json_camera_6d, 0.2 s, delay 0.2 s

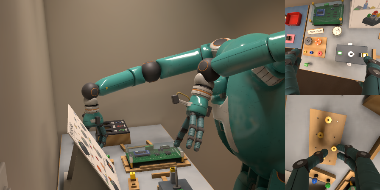R -198 214 1951, 7 98 18, 80 -16 58, 20, tips 0 -19 145, 12 18 147, -12 18 147. L 121 145 1346, -33 94 -12, -19 6 98, 126, tips 0 84 140, 12 -83 141, -12 -83 141. Base. Camera 600, -7 -98 -18
{"right": {"position": [-0.198, 0.214, 1.951], "rotation": [-0.597, -0.109, 0.794, 0.799, -0.163, 0.578], "gripper": 0.020, "thumb": [0.000, -0.019, 0.145], "index": [0.012, 0.018, 0.147], "middle": [-0.012, 0.018, 0.147]}, "left": {"position": [0.121, 0.145, 1.346], "rotation": [-0.926, -0.343, -0.154, -0.187, 0.064, 0.980], "gripper": 0.126, "thumb": [0.000, 0.084, 0.140], "index": [0.012, -0.083, 0.141], "middle": [-0.012, -0.083, 0.141]}, "base": [0.000, 0.000, 0.000]}

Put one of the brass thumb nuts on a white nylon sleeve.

{"right": {"position": [-0.195, 0.230, 1.953], "rotation": [-0.598, -0.111, 0.794, 0.799, -0.161, 0.579], "gripper": 0.020, "thumb": [0.000, -0.019, 0.145], "index": [0.012, 0.018, 0.147], "middle": [-0.012, 0.018, 0.147]}, "left": {"position": [0.121, 0.146, 1.346], "rotation": [-0.926, -0.343, -0.154, -0.187, 0.064, 0.980], "gripper": 0.126, "thumb": [0.000, 0.084, 0.140], "index": [0.012, -0.083, 0.141], "middle": [-0.012, -0.083, 0.141]}, "base": [0.000, 0.000, 0.000]}
